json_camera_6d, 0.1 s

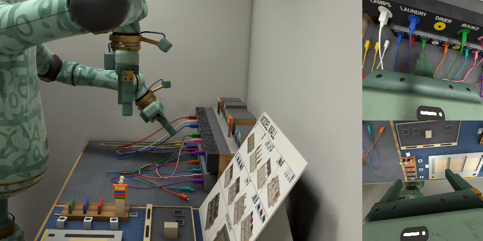R -123 -35 1194, -4 97 23, 18 23 -96, 110. L -29 37 1784, 62 76 20, 2 24 -97, 0. Base. Camera 539, 3 -97 -23
{"right": {"position": [-0.123, -0.035, 1.194], "rotation": [0.982, -0.007, 0.188, 0.184, 0.230, -0.956], "gripper": 0.110}, "left": {"position": [-0.029, 0.037, 1.784], "rotation": [0.783, -0.608, -0.135, 0.022, 0.244, -0.970], "gripper": 0.000}, "base": [0.000, 0.000, 0.000]}

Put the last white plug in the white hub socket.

{"right": {"position": [-0.123, -0.036, 1.194], "rotation": [0.982, -0.008, 0.187, 0.184, 0.230, -0.956], "gripper": 0.110}, "left": {"position": [-0.044, 0.001, 1.806], "rotation": [0.786, -0.604, -0.136, 0.014, 0.237, -0.971], "gripper": 0.000}, "base": [0.000, 0.000, 0.000]}
